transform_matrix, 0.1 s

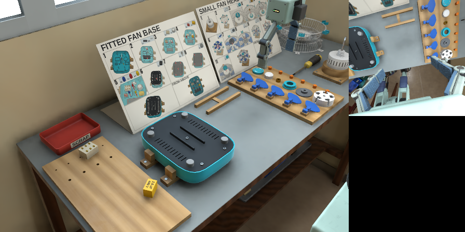R 435 -277 1022, 0 0 -100, 0 -100 0, 138. Base. Camera 20 554 1469, 57 -57 -59, -71 -70 -1
matrix: 1.000 0.000 0.000 0.435 0.000 -1.000 -0.001 -0.277 0.000 0.001 -1.000 1.022; gripper: 0.138
base: 0.000 0.000 0.000

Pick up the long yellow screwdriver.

matrix: 1.000 0.000 0.000 0.434 0.000 -1.000 0.000 -0.277 0.000 0.000 -1.000 1.022
base: 0.003 -0.032 0.000
